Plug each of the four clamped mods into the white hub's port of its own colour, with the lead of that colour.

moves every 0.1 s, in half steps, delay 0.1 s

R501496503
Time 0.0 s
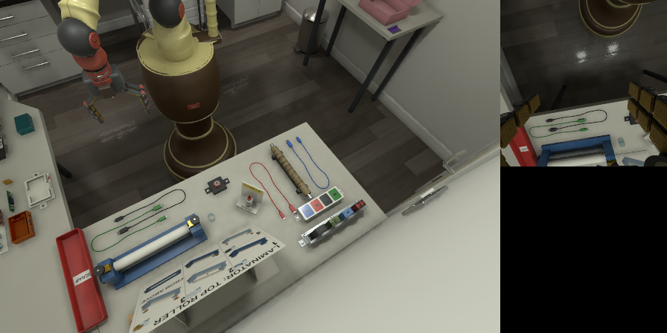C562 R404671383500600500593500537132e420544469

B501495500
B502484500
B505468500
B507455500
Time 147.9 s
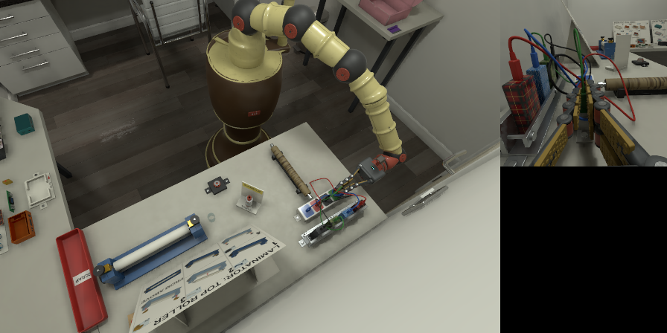C562 R595724342415511448448498585008e589647425

hold
hold
R499500502
R499508502
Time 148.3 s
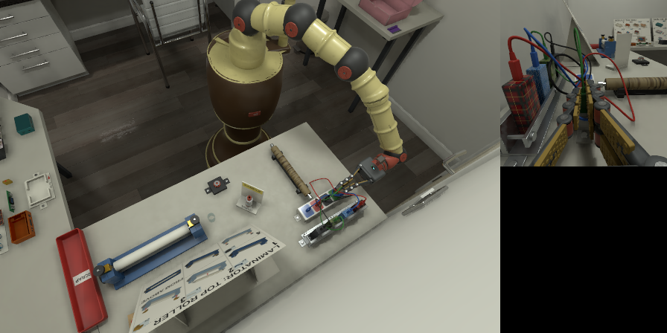C562 R595724342415512448448498585008e589646425

R499510502
hold
R497504501
R497498501501500498513
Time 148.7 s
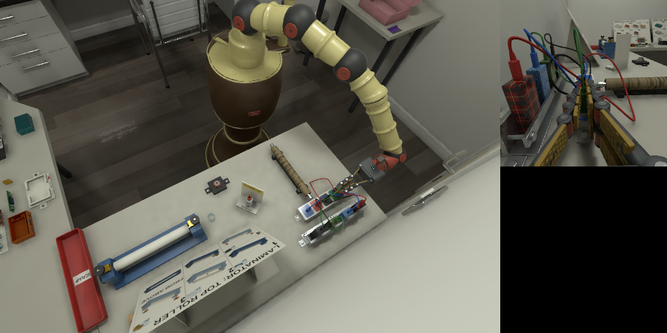C562 R595724342415511448448499585008e589648425

hold
hold
hold
hold
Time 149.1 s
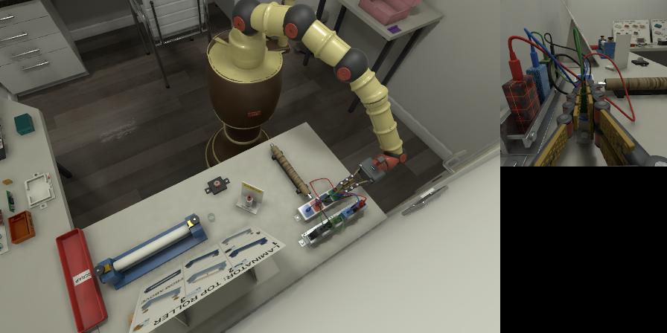C562 R595724342415511449448498586009e589647425

hold
hold
hold
hold
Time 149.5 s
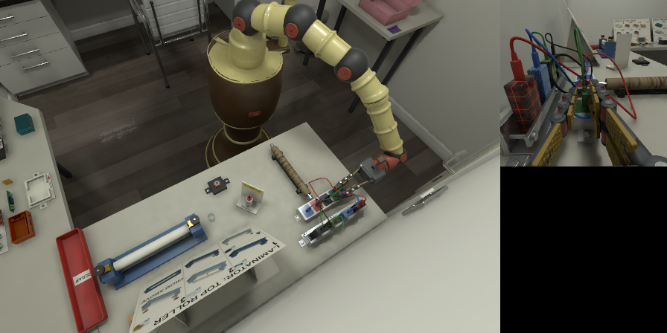C562 R595724342415511448448499585020e589647425

hold
R504492508501500498509
R518484517
R540480530
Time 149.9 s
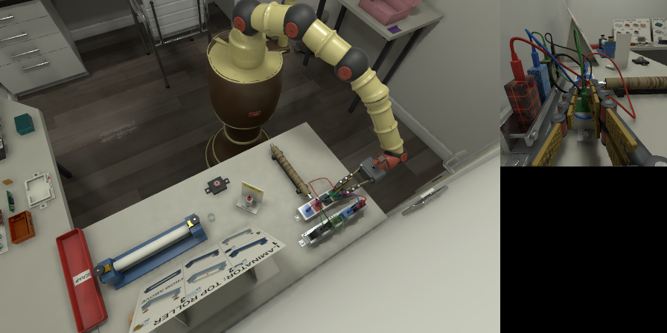C562 R597723343415512448448499585021e590646426

R554480538500498500500
R548478547504490501500
R533470548510482499500
R513462545516474498500
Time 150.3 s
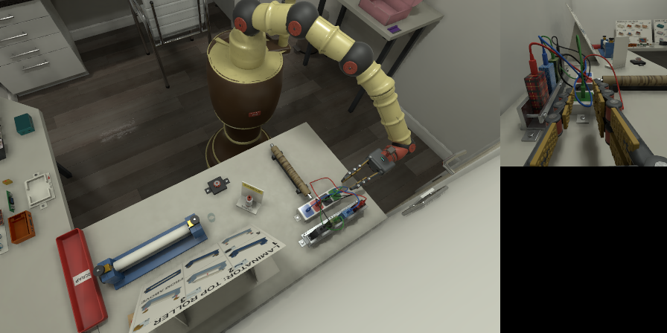C562 R607719352419514443442496582030e594640433

R498462542520470499500
R488460540521468497500
R488460540521470495500
R486458539520470492500
